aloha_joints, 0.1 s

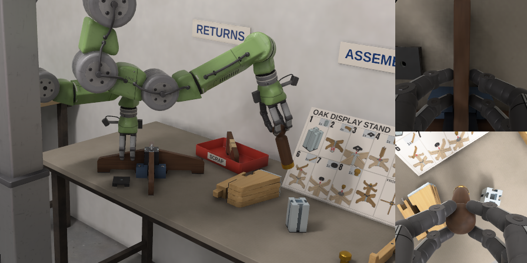R joints 30 -12 71 58 140 119 -128, 515 -451 286, 30 -17 -94, -54 -84 -2, 11, tips 19 -12 145, 18 14 145, -18 16 146, -18 -17 146. L joints -16 -19 50 60 144 110 24, 431 96 66, 0 1 -100, 73 69 1, 16, tips 19 16 146, 18 -16 146, -18 -16 146, -18 16 146. Torso joints 832. Base. Camera -797 -1185 758, 74 59 -32, 63 -77 5
[-0.288, -0.339, 0.866, 1.047, 2.509, 1.922, 0.423, 0.12, 0.019, 0.016, 0.146, 0.018, -0.016, 0.146, -0.018, -0.016, 0.146, -0.018, 0.016, 0.146, 0.529, -0.215, 1.238, 1.016, 2.439, 2.077, -2.234, 0.08, 0.019, -0.012, 0.145, 0.018, 0.014, 0.145, -0.018, 0.016, 0.146, -0.018, -0.017, 0.146, 0.832, 0.000, 0.000, 0.000]

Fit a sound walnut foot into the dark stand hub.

[-0.290, -0.373, 0.922, 1.074, 2.471, 1.993, 0.387, 0.14, 0.019, 0.017, 0.146, 0.018, -0.017, 0.146, -0.018, -0.017, 0.146, -0.018, 0.018, 0.146, 0.530, -0.220, 1.242, 1.020, 2.438, 2.079, -2.236, 0.00, 0.018, -0.002, 0.140, 0.018, -0.005, 0.136, -0.018, -0.006, 0.136, -0.018, 0.007, 0.135, 0.832, 0.000, 0.000, 0.000]
